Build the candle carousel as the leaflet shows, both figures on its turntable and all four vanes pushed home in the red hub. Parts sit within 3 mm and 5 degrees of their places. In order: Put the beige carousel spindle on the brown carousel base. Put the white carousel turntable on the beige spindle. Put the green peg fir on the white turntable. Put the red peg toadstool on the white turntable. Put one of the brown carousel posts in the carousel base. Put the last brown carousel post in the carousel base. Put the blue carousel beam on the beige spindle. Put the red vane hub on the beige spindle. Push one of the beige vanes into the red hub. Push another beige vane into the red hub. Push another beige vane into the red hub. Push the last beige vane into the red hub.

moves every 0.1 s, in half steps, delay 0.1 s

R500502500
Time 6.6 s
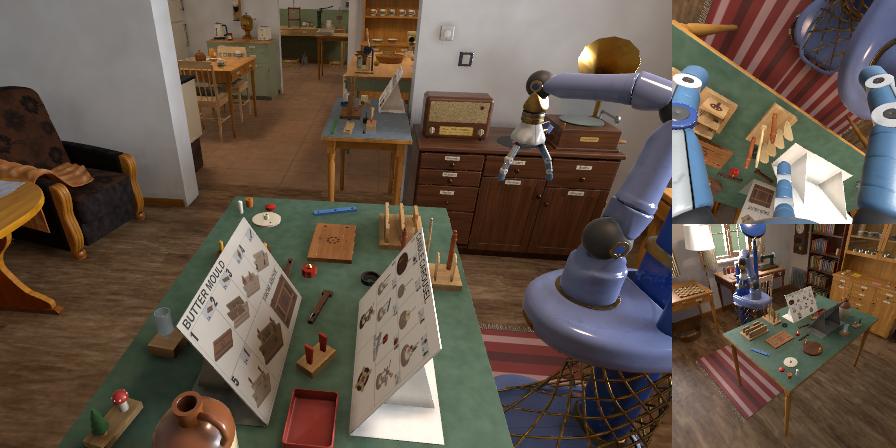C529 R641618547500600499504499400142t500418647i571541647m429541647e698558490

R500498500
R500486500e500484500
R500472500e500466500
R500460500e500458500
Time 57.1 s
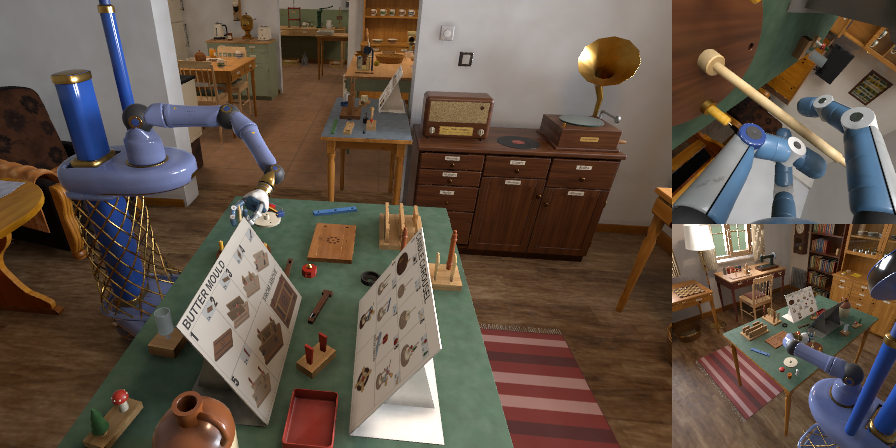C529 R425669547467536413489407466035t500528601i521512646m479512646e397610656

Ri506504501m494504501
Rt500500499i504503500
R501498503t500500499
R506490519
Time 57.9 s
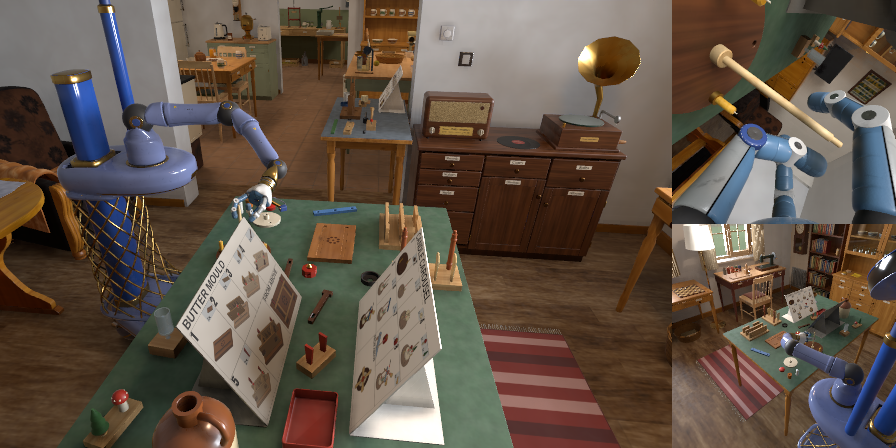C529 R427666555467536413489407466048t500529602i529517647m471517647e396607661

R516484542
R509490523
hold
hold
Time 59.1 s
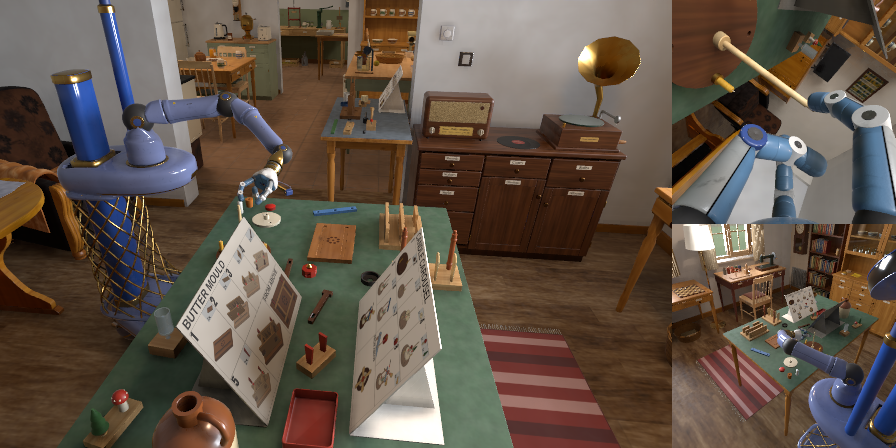C529 R431656564467536413488407466048t500529602i529517647m471517647e395601667

hold
Re501476480
Re501456464
Re500454457
Re497458453
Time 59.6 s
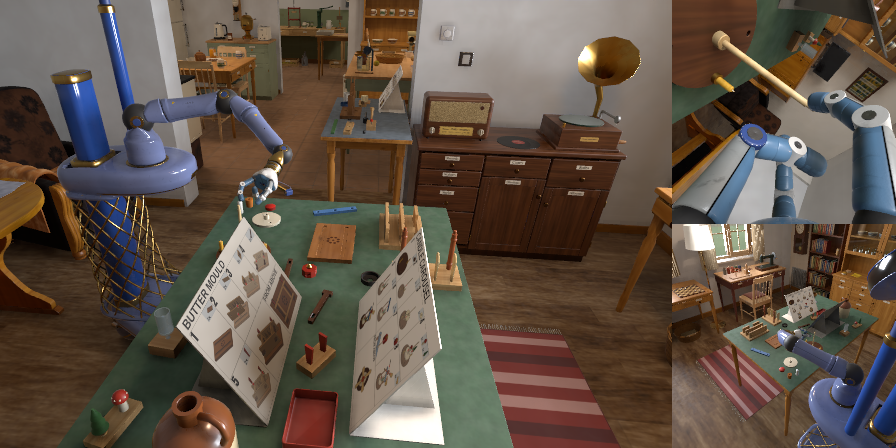C529 R431656563466536413489407466048t500529602i529517647m471517647e395596663

Re496460448
Re495464445
Re493470444
Re492474442
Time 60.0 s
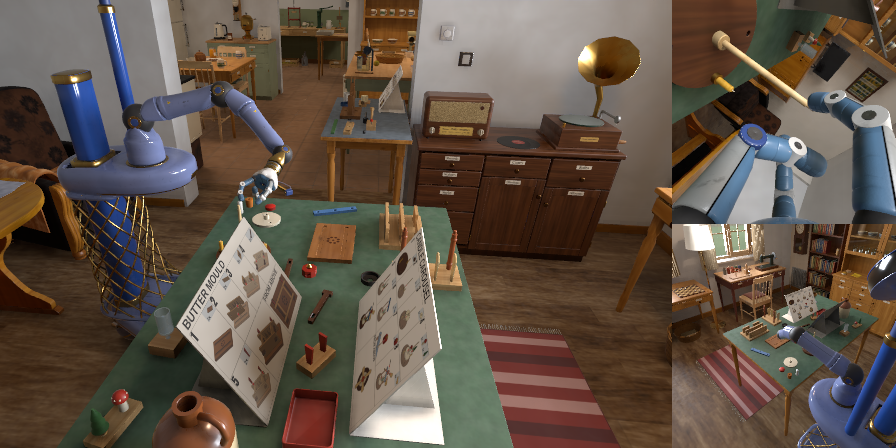C529 R431656564467536413489407466048t500529602i529517647m471517647e394587652

Re491480439
R499498497e493488453
hold
R500498500
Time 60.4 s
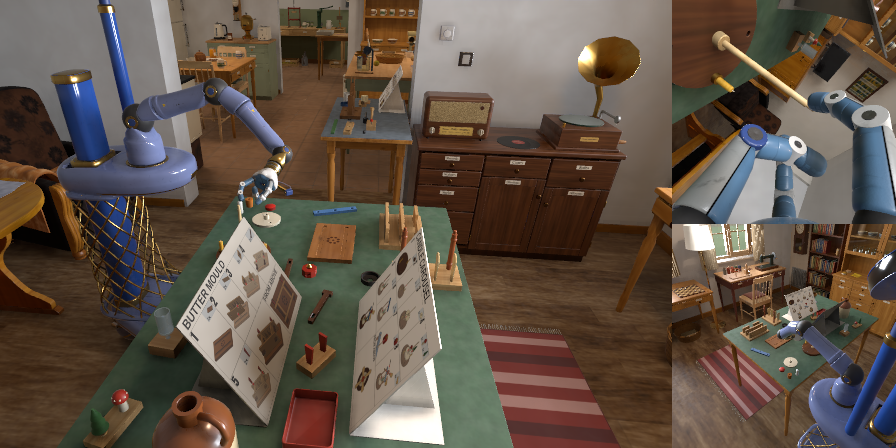C529 R431656563467536413489407466048t500529602i529517647m471517647e392583640

hold
hold
R502508522504506497500t500485522i492495500m508495500
R505518546510510494500t500450542i496498500m503498500
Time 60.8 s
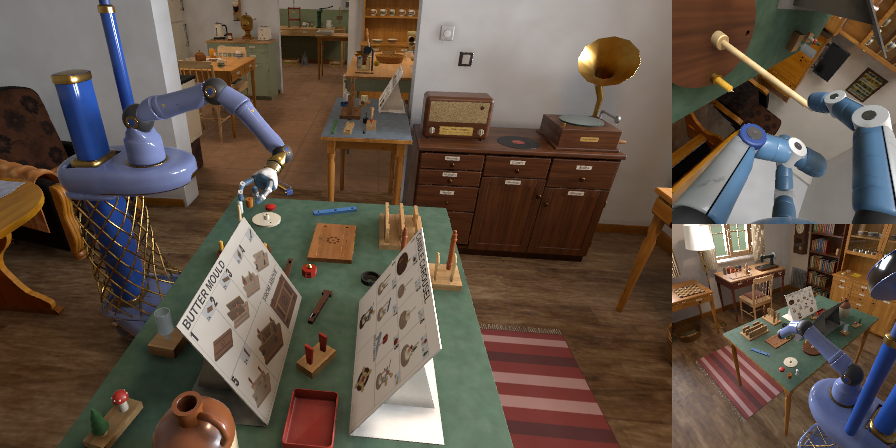C529 R431656563467536413489407466048t500529602i529517647m471517647e392583640

R511524569514514491500t500452536i498499500
R512530585516518490500t500463519
R513536595518520487500t500481506
R515538600520520488500
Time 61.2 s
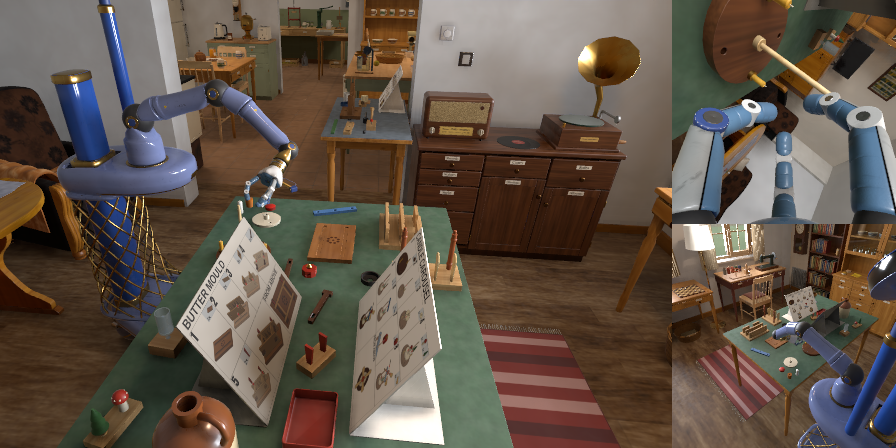C529 R433661578461546420479411459037t500480644i526515647m475515647e393585643

R515538600520520488500
R513538600520522488500
R513536597520522488500
R513534588519518490500e506526505
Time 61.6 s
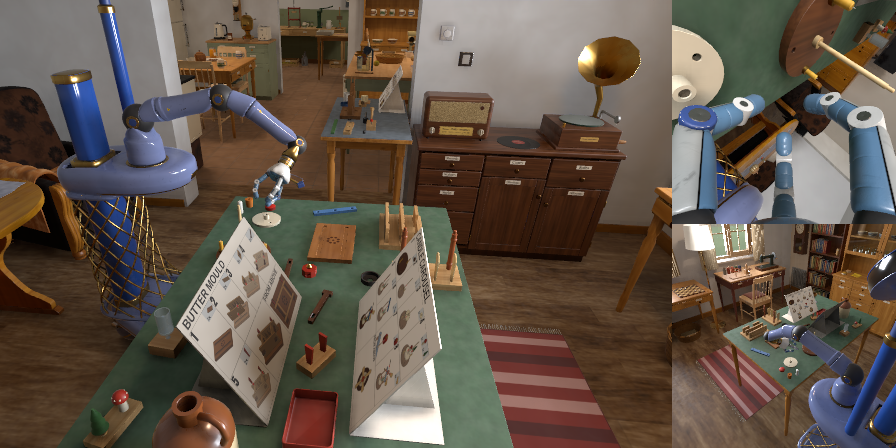C529 R436670600455560434464420451043t500470646i526515647m474515647e395590647

R509526568514514491500
R505518546510512494500
R503510524506506497500
hold
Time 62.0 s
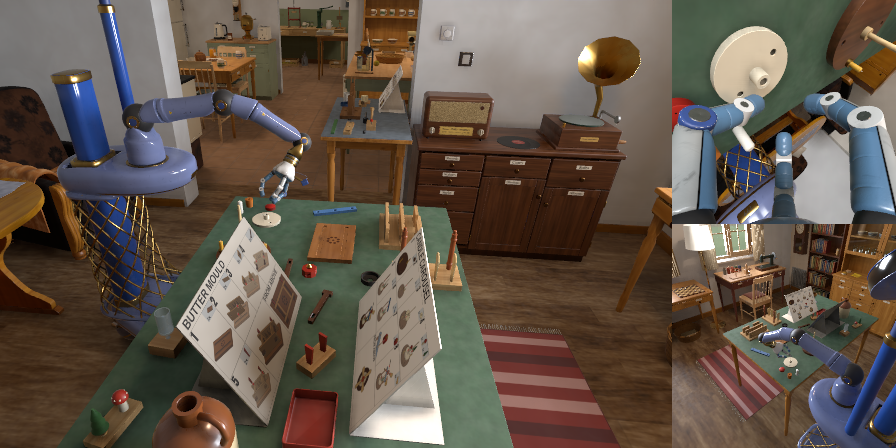C529 R438676616453570446454428448043t500470646i526515647m474515647e396595649

hold
hold
Rt500510503
Rt500520496
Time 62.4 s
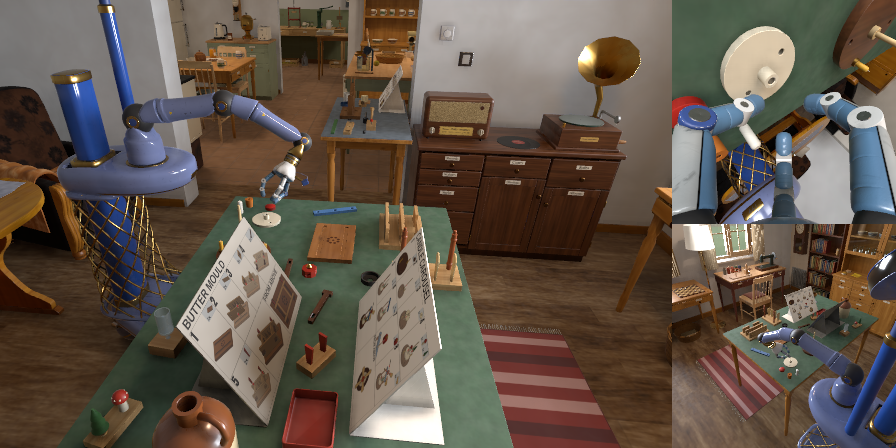C529 R439677617453570447453429447043t500471646i526515647m474515647e396595649

Rt500528486
Rt500529481
Rt500524480
Rt500519483
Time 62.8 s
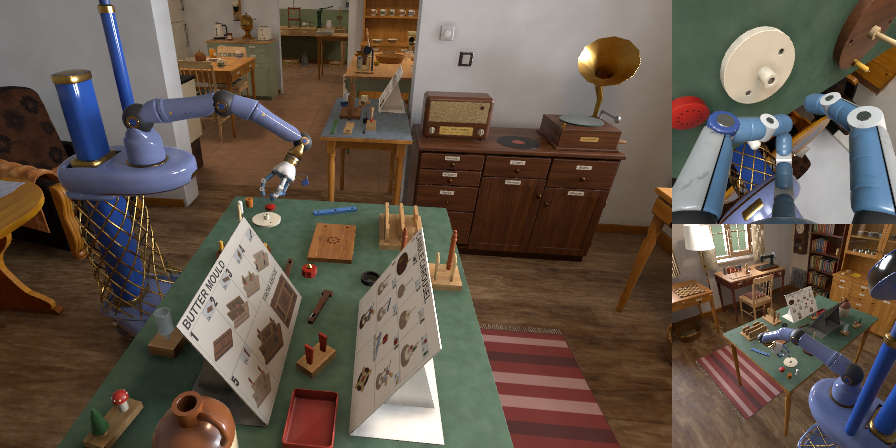C529 R439677617453571447453429447027t500504632i526515647m474515647e396595649

Rt500516485
Rt500514481
Rt500509484
hold
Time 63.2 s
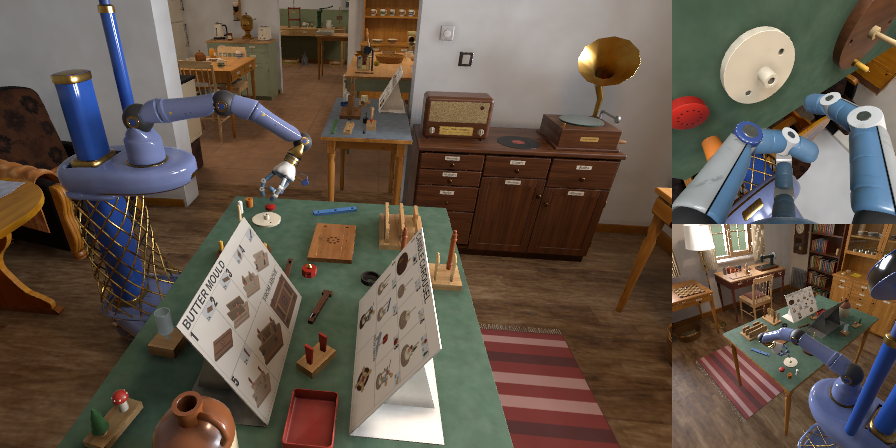C529 R439677617453571447453429447041t500526609i526515647m474515647e396595649

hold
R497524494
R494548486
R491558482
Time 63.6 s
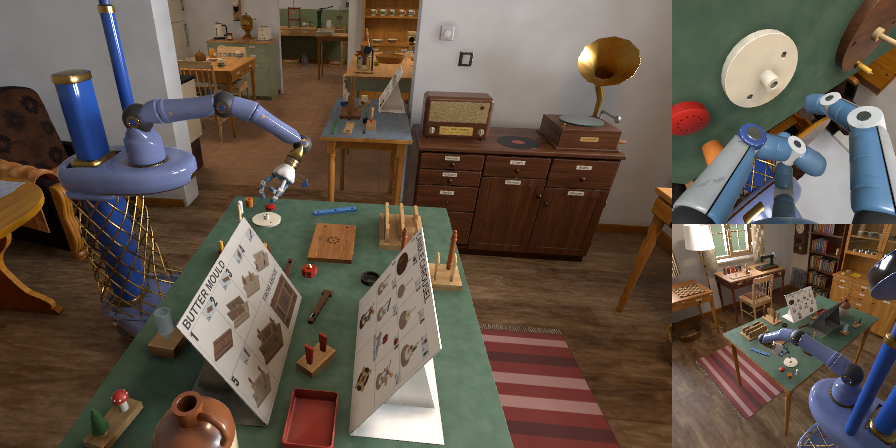C529 R438679617453571447453429447042t500528602i526515647m474515647e396596649

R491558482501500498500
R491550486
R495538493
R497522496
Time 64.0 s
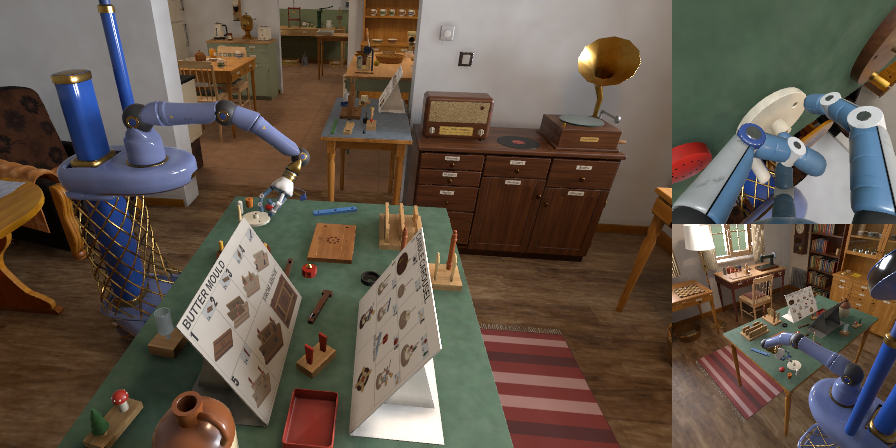C529 R436692613453571447453429447042t500528603i526515647m474515647e397604647

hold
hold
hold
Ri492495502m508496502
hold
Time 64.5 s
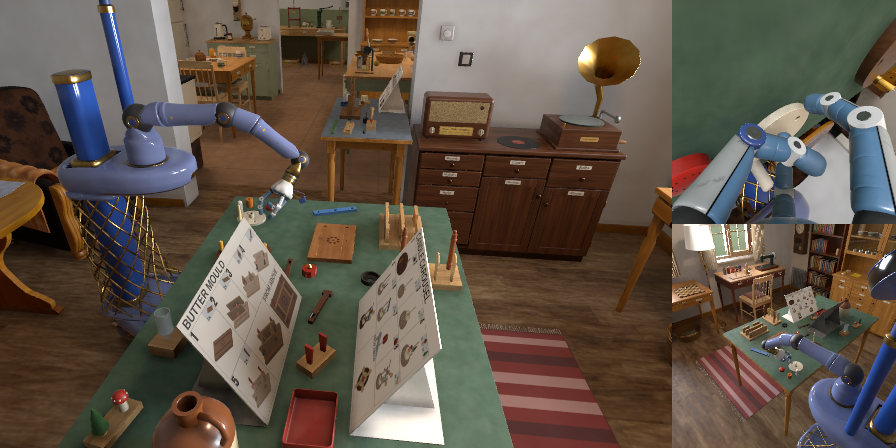C529 R436694612453571447453429447042t500528602i526515647m474515647e397606647

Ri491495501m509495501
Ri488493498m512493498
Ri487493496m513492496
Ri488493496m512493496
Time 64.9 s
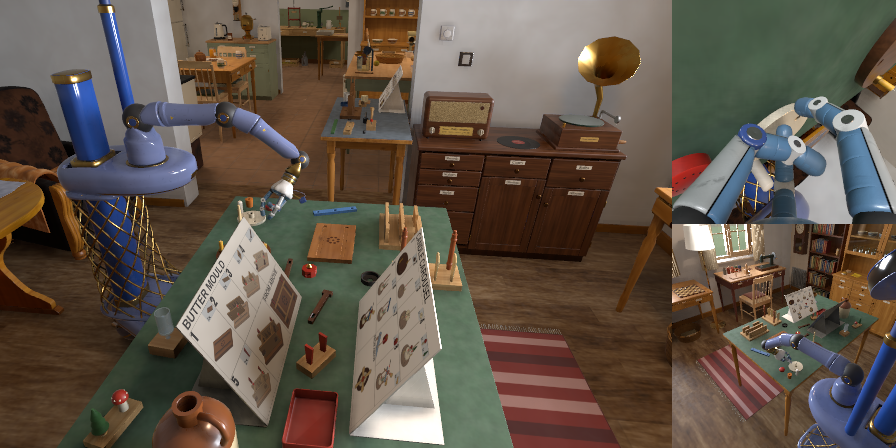C529 R436694613453571447453430447027t500528603i516509648m484509648e397605647

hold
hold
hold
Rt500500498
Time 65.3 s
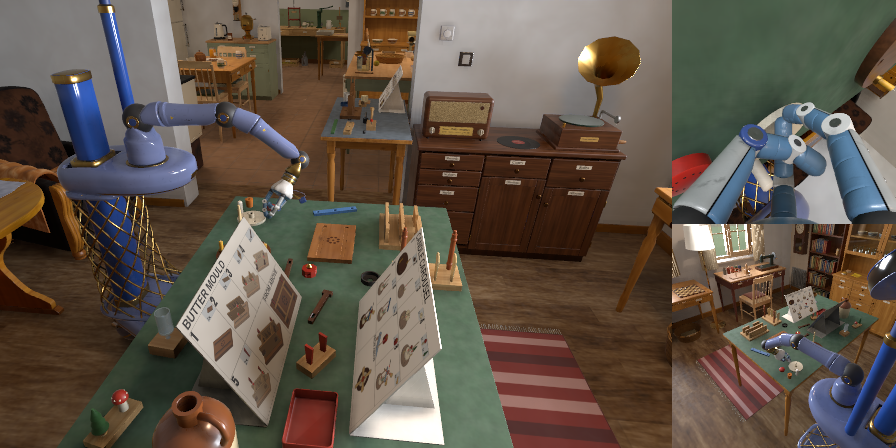C529 R436694612453571447453430447012t500528603i507503646m494503646e397605647

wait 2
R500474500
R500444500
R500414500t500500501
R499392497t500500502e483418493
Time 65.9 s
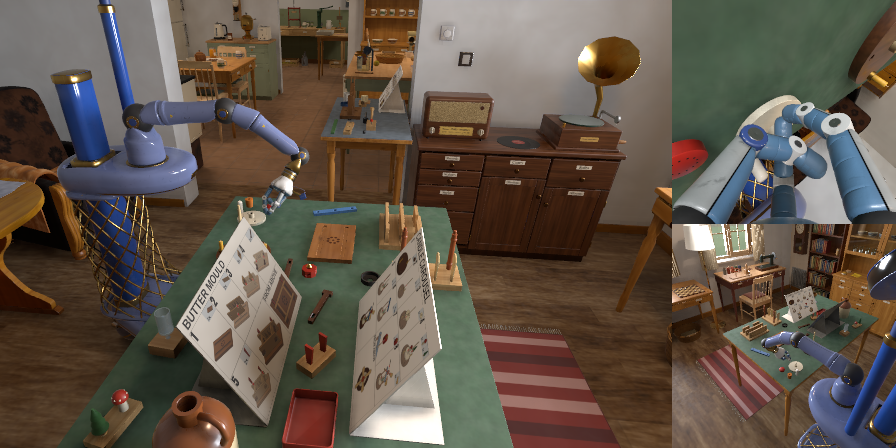C529 R436690612453571447453430447012t500528601i507503646m494503646e397600647

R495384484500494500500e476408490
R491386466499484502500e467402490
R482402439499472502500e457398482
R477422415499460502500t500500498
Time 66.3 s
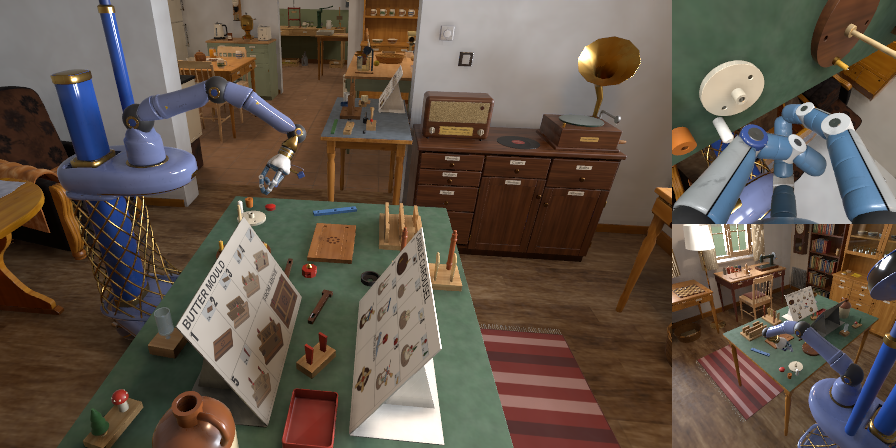C529 R435664609457571445456430444012t500528603i507503646m494503646e391580645

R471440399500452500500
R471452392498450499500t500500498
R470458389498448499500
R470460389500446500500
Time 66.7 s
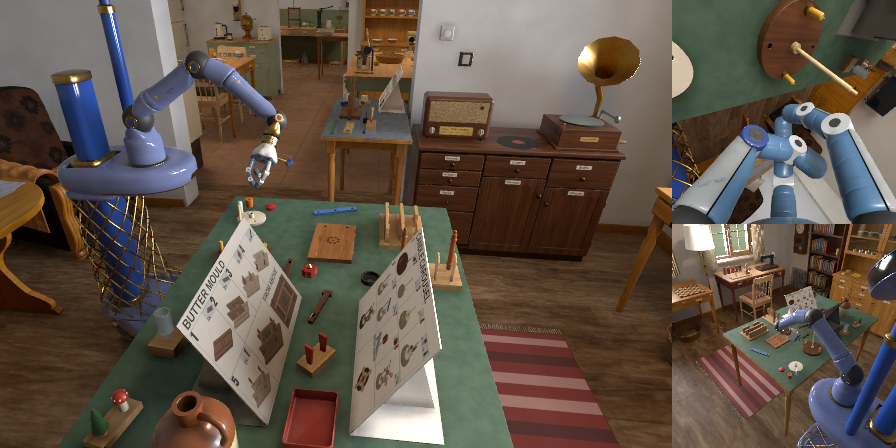C529 R430650587478571433477430433012t500528600i507503646m494503646e379558640

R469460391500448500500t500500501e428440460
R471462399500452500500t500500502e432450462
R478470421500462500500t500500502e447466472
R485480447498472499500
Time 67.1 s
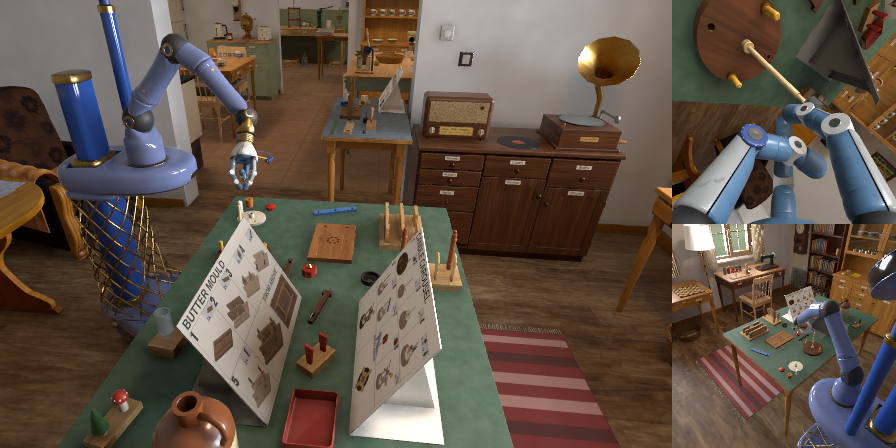C529 R424642564504571430505430429012t500528601i507503646m494503646e364545632

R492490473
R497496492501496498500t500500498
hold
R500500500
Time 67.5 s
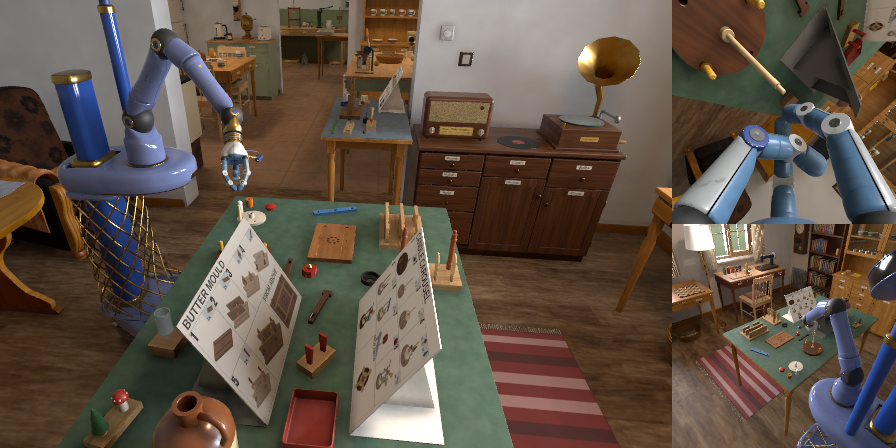C529 R422639556513571431513429430012t500528602i507503646m494503646e359542629

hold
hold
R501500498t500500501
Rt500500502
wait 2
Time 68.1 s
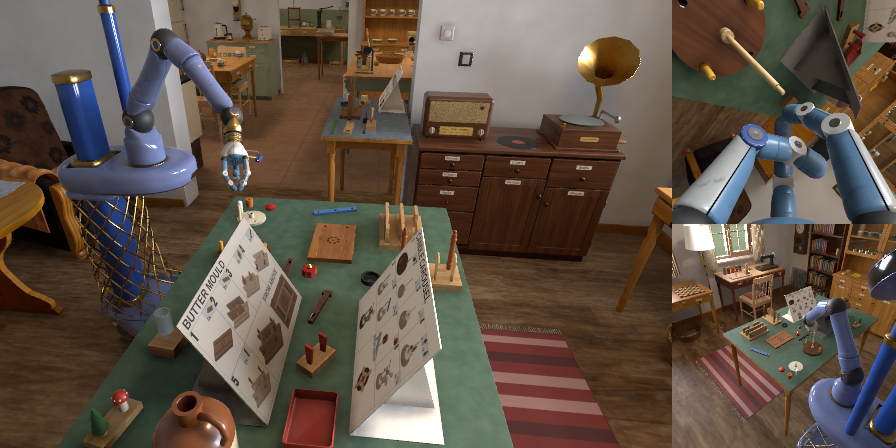C529 R422639556514571431513430430012t500528601i507503646m494503646e359542629

R501512521500512500500t500466541i505504501m494504501
R503526542500524500500t500455544i510507501m490507501
R508540567499536502500t500455532i514509501m486509501
R508552583499546502500t500467510i515509500m485509500
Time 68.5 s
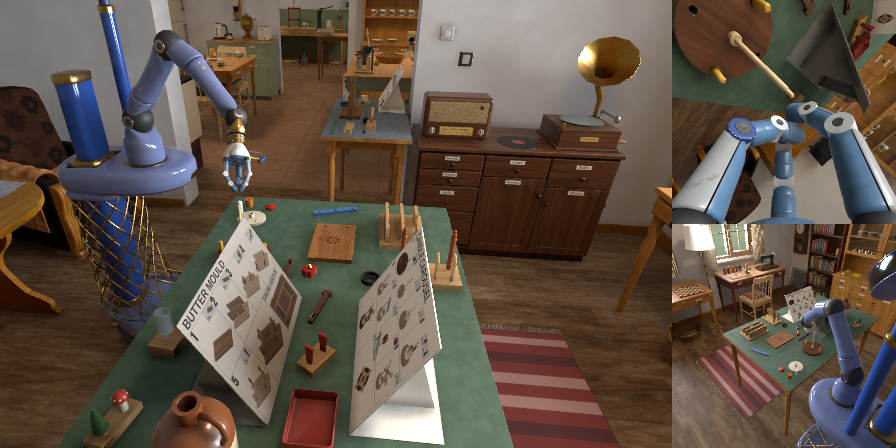C529 R422642561508571430507430429003t500503636i511506646m489506646e362544631

R507560594500552500500t500480504
R508560597500554500500t500491501
R507560599500554500500
R508562597502554501500t500501499e562578519
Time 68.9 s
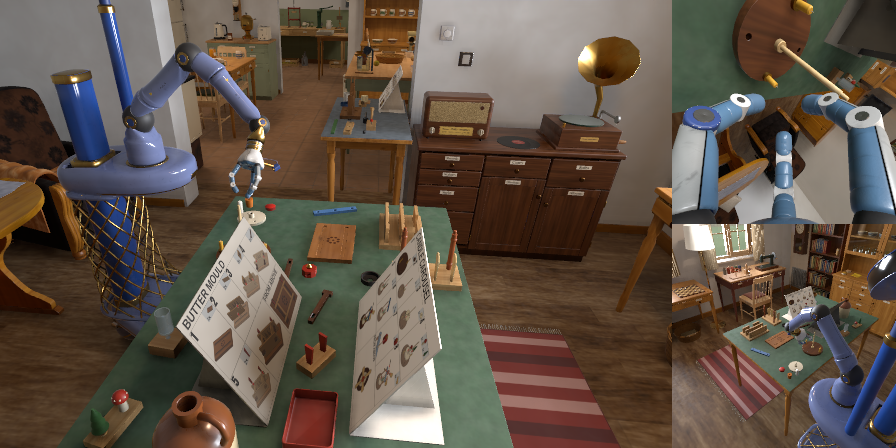C529 R423654580481571432481429432042t500470648i525514646m475514646e376555638

R508562597501556503500t500500499e556584514
R507560594501556503500
R506558589500552500500
R505552581500546500500
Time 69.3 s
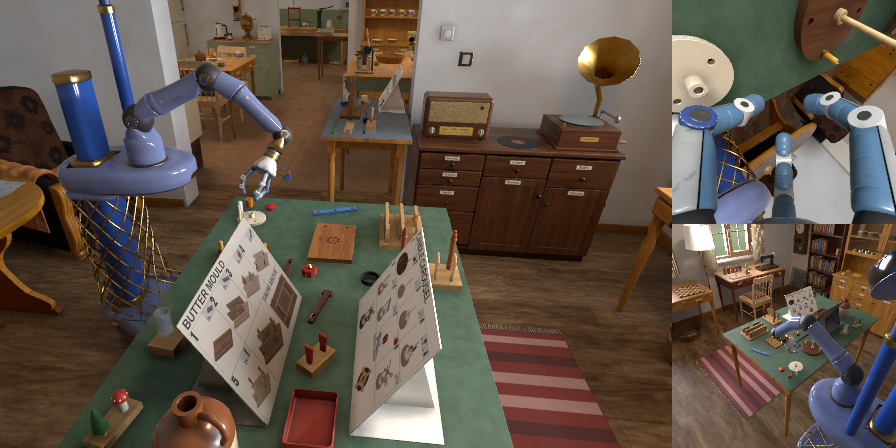C529 R424667602455570445455429446044t500470646i526515646m474515646e388573642

R503540563502538501500
R504530545502526501500
R502516522501514498500
hold
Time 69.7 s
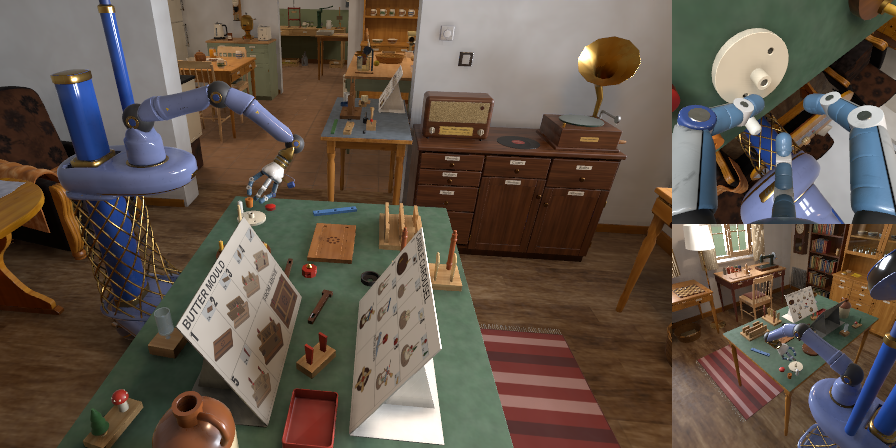C529 R425676617441570460442429460044t500470646i526515646m474515646e394588645

hold
hold
hold
Rt500510503
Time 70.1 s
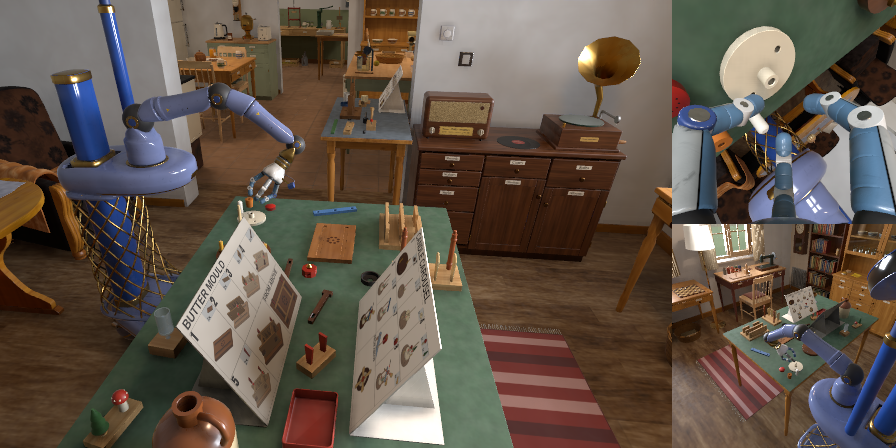C529 R425677618441571461441429462044t500470646i526515646m474515646e394588645

Rt500520495
Rt500528486
Rt500529481
Rt500524481
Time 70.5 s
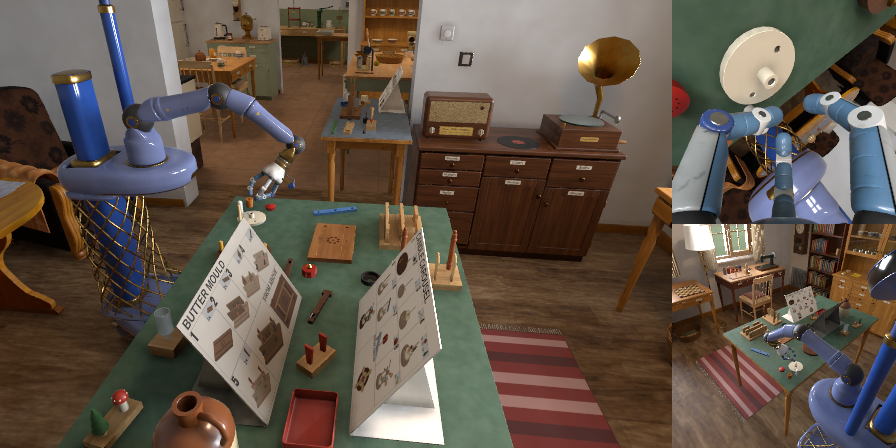C529 R425677618441571461441429462027t500495638i526515646m474515646e394588645

Rt500519484
Rt500516485
Rt500514485
Rt500509483
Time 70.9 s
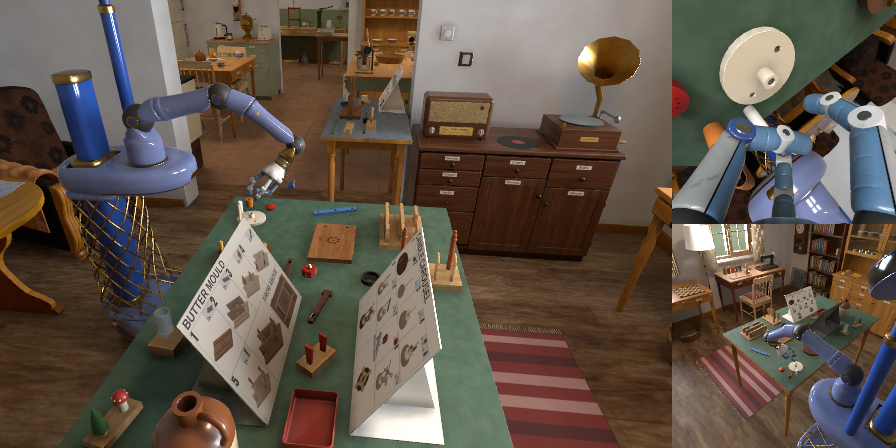C529 R425677618441571461441429462038t500521617i526515646m474515646e394588645

Rt500505490
Rt500501494
Rt500500496
R498504499t500499496
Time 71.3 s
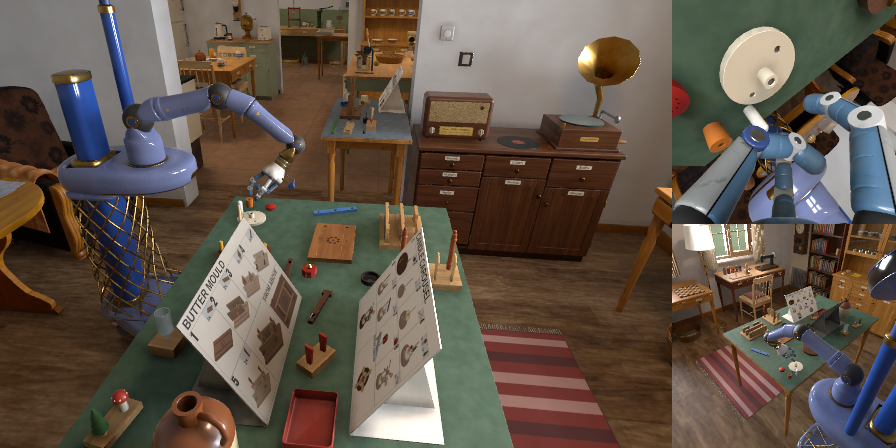C529 R425677618441571461441429462042t500528603i526515646m474515646e394588645

R494524495t500500496
R492544489t500500498
R491556486
R489558487
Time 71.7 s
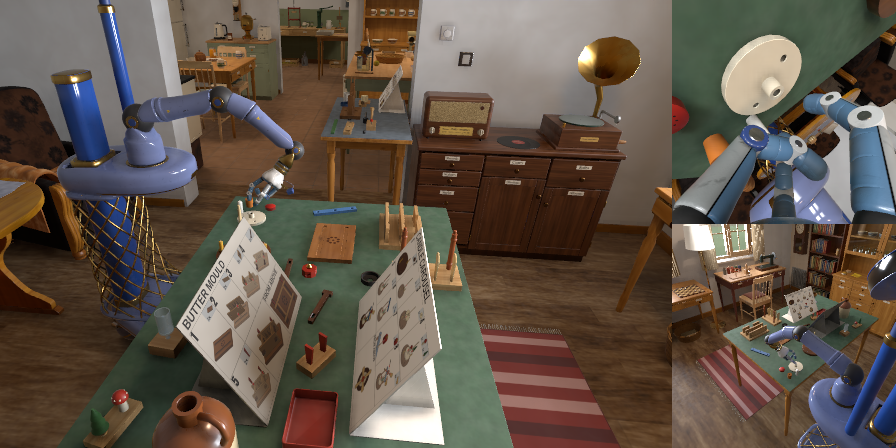C529 R424684616440570461441429462042t500528599i526515646m474515646e395591644

R488550489t500500501e506528489
R492538494e504522488
R496520498t500500501
R498506499t500500502
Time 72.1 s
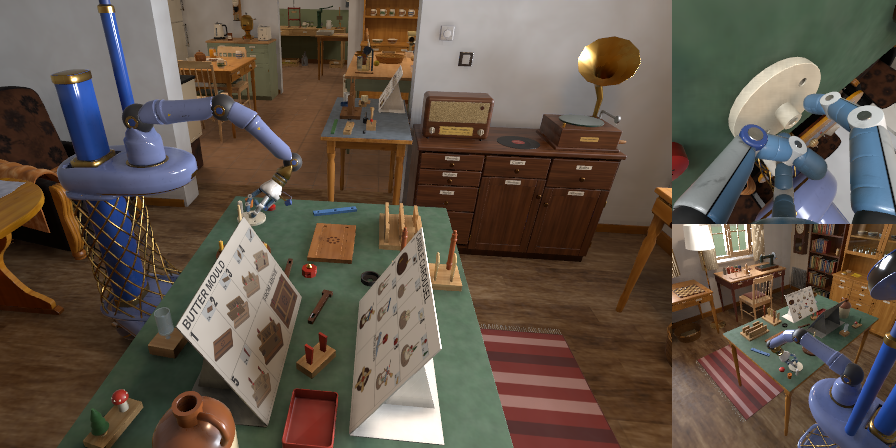C529 R422694615440570461441429462042t500528600i526515646m474515646e396598643

hold
Rt500501502
Ri491495500m510495500
Ri492496502m508496502
Ri492496501m508496501
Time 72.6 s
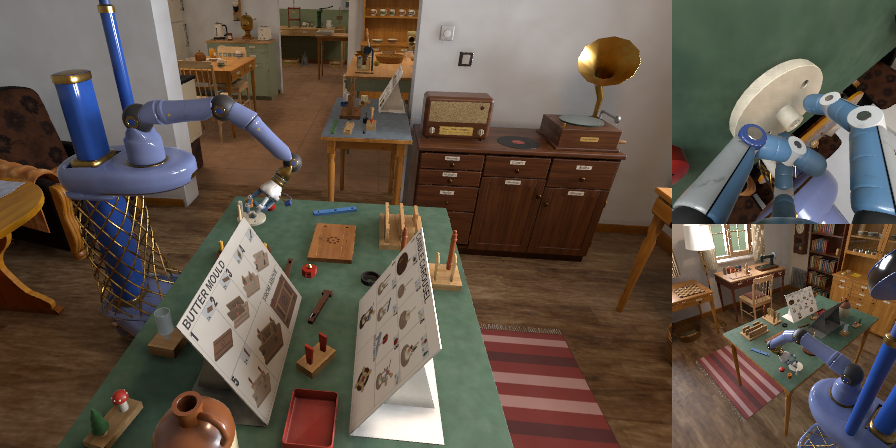C529 R422694614441571461441429462040t500528602i524514647m476514646e396598642

Ri490495499m510494499
Ri489494498m511494498
Ri489494498m511494498
Ri488494497m512494497
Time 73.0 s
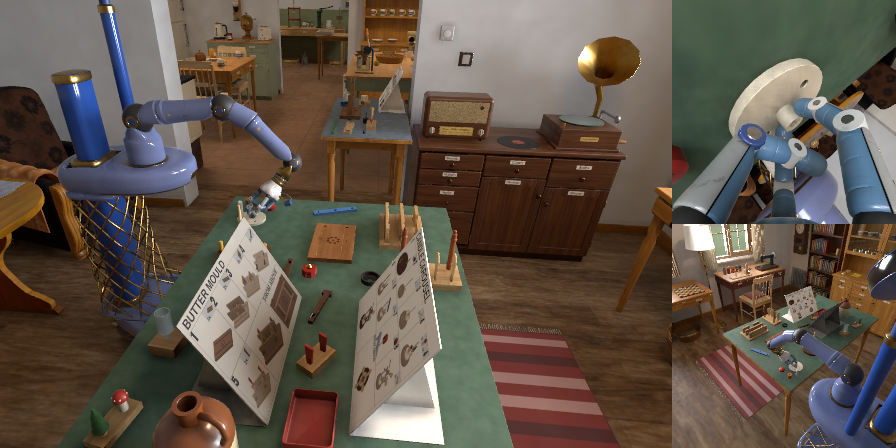C529 R422694614441571461441429462029t500529602i517509648m483509648e396598642

Ri486494495m513494495
hold
Ri487496495
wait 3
R500476500
